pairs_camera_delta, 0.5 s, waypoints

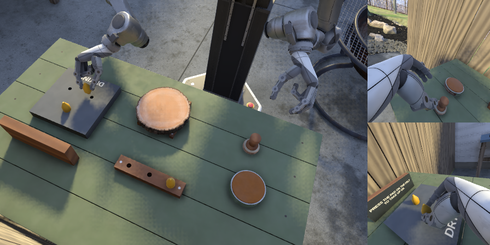R -325 -125 904, -14 97 20, -99 -16 6, 9, tips 16 33 133, 17 68 135, 7 49 68, -11 46 60. L 291 -58 781, -55 78 31, -69 -63 36, 52, tips 13 -17 134, 26 -85 136, 7 -85 135, -11 -43 71. Base. Camera 791, 4 -53 -85

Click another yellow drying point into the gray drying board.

R: position x=+7 y=+16 z=+13 rotation rx=-0.5 ry=+0.2 rz=-0.2 grip=-9 thumb thumb_x=+5 thumb_y=+40 thumb_z=-20 index index_x=+8 index_y=-41 index_z=-22 middle middle_x=+0 middle_y=-1 middle_z=+0 ring ring_x=+0 ring_y=+0 ring_z=+0 | L: position x=+0 y=+0 z=+0 rotation rx=+0.0 ry=+0.0 rz=+0.0 thumb thumb_x=+0 thumb_y=+1 thumb_z=+0 index index_x=+0 index_y=+0 index_z=-1 middle middle_x=+0 middle_y=+0 middle_z=+0 ring ring_x=+0 ring_y=+0 ring_z=+0 | base forward=+0 left=+0 turn_left=+0.0
